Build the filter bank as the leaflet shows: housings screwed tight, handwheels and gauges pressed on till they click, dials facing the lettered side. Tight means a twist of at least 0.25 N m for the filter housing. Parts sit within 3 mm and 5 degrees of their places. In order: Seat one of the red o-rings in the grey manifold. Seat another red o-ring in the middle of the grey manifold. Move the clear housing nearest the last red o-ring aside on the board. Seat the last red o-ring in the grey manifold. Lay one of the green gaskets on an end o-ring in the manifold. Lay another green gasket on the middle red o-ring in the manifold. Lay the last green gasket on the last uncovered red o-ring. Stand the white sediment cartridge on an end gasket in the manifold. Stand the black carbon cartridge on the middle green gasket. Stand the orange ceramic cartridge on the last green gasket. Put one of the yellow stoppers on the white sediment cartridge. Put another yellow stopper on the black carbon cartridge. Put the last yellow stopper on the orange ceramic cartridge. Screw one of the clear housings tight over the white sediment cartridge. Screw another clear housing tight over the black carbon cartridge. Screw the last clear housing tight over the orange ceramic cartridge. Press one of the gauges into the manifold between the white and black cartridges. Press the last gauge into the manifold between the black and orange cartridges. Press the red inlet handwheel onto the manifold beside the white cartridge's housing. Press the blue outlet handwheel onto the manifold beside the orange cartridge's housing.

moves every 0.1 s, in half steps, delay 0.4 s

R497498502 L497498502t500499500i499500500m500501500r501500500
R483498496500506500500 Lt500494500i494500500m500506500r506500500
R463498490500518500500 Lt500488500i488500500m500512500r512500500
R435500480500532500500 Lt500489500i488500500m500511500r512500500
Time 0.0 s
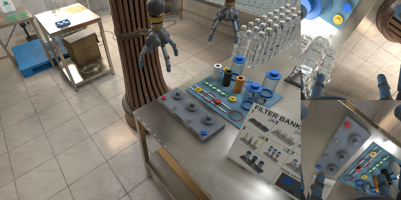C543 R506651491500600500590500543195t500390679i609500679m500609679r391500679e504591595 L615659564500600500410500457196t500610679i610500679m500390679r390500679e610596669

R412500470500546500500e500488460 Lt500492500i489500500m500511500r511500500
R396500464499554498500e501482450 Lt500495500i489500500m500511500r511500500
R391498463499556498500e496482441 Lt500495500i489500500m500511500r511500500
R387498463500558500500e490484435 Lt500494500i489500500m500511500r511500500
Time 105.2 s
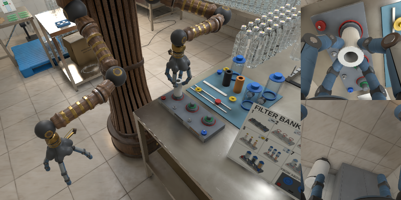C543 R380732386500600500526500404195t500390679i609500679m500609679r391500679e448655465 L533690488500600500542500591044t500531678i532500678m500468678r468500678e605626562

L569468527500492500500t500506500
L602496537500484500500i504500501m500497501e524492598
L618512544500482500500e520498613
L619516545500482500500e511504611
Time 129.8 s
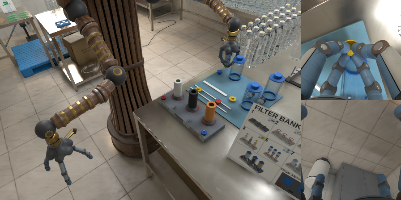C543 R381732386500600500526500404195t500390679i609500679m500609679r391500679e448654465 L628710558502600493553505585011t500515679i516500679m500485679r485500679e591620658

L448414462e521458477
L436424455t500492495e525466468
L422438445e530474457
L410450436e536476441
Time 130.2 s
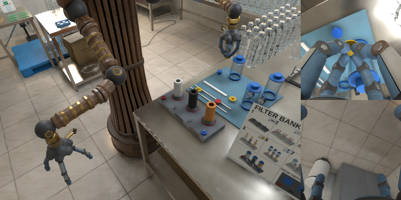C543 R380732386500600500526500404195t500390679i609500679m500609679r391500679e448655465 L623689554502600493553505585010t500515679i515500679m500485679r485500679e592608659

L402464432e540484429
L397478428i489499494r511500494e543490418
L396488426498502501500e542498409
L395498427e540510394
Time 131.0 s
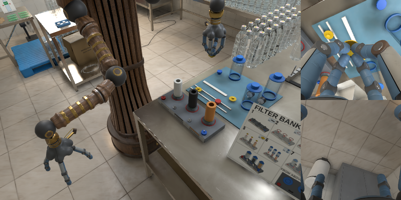C543 R381732386500600500526500404195t500390679i609500679m500609679r391500679e448655465 L587669527503600493554504584010t500514678i515500678m500485679r485500679e606596637

L395508427
L395508427
L397510431e487512357
L402510435
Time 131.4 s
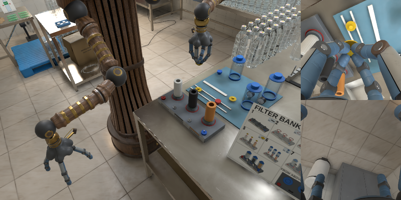C543 R381732386500600500526500404195t500390679i609500679m500609679r391500679e448655465 L565671511503600493554504584010t500514678i515500678m500485679r485500679e613598610

L422514448
L451524467
L477522486t500491495i490500494r510499494
hold
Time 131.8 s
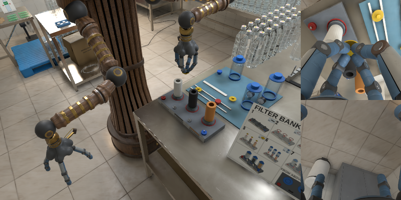C543 R381732386500600500526500404195t500390679i609500679m500609679r391500679e448655465 L542674494502600494554504584010t500514678i515500678m500485679r485500679e613601578

L499500503t500493496i492500496m500511494r509499496
Lt500494497i494500497m500510495r507499497
hold
L498500501503500501500
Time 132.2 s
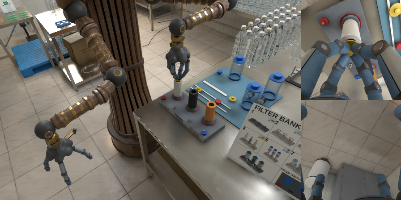C543 R380732386500600500526500404195t500390679i609500679m500609679r391500679e448655465 L533678487502600493554504584010t500514678i515500678m500485679r485500679e609605561

L499502503507500500500m500511494
L499510503509500499500
L498520501
L497520502
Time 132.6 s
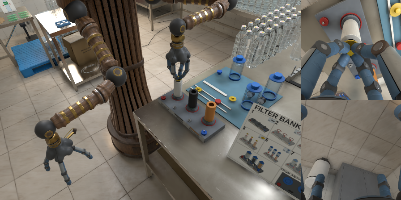C543 R380732386500600500526500404195t500390679i609500679m500609679r391500679e448655465 L533678488502600493554505584011t500515678i516500679m500485679r485500679e609605562

hold
hold
hold
hold
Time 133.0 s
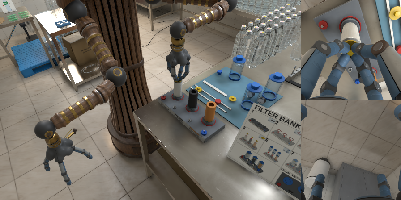C543 R380732386500600500526500404195t500390679i609500679m500609679r391500679e448655465 L533682488502600498554501584011t500515678i516500679m500485679r485500679e609606559

L498500501t500497498i497500498m500506497r504499498
Lt500501500i499500500m500501500r501500500
Li501500500m500499500r499500500
L499494503500498500500t500502500i502500500m500498500r498500500
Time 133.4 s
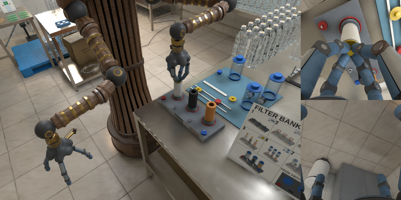C543 R380732386500600500526500404195t500390679i609500679m500609679r391500679e448655465 L533682488502600498554501584011t500515678i516500679m500485679r485500679e608607559

L499478503500500500500t500502500i502500500r498500500
L506462506t500503500i503500500m500497500r497500500e503476505
L534468521501502502500t500506500i506500500m500493500r492500500e513474539
L567486538t500506500m500494499r493500499
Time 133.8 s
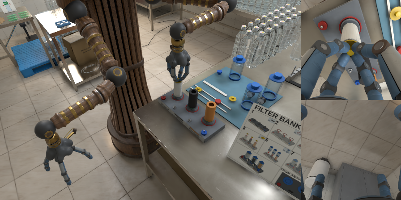C543 R380732386500600500526500404195t500390679i609500679m500609679r391500679e448655465 L533682488502600498553501585014t500516679i517500679m500483680r483500680e608607559

L592512551501500502500
L601534554i502500500m500498500r498500500
L597556552503498501500e508520599
L583570545e503522583
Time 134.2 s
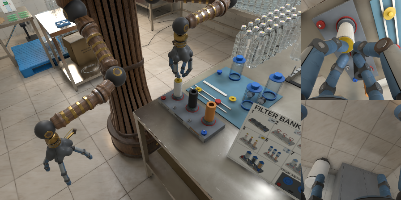C543 R380732386500600500526500404195t500390679i609500679m500609679r391500679e448654465 L538676490501600498554501584023t500521678i521500679m500479679r479500679e610603563

L561576532503500501500
L541580524
L524586516
L514586510
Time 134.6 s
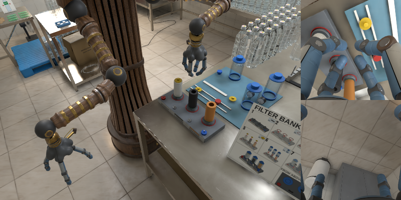C543 R381732386500600500526500404195t500390679i609500679m500609679r391500679e448655465 L560686502500600500554501584029t500524678i524500679m500476679r475500679e614606588

L506570506e493534497
L499550503
L497524502
hold
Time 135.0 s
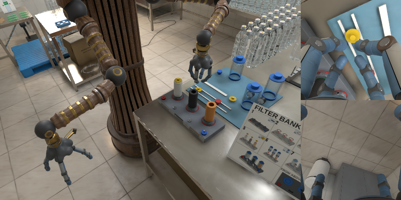C543 R380732386500600500526500404195t500390679i609500679m500609679r391500679e448654465 L568705507499600501554500584029t500524678i524500679m500476679r475500679e613615599

hold
hold
L497504499499500498500
L496510498
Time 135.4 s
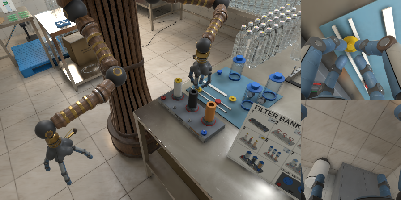C543 R381732386500600500526500404195t500390679i609500679m500609679r391500679e448655465 L569714507499600501554500584029t500524678i524500679m500476679r475500679e611620600

L497514499499498498500
L498518501
L497520502
L496516500
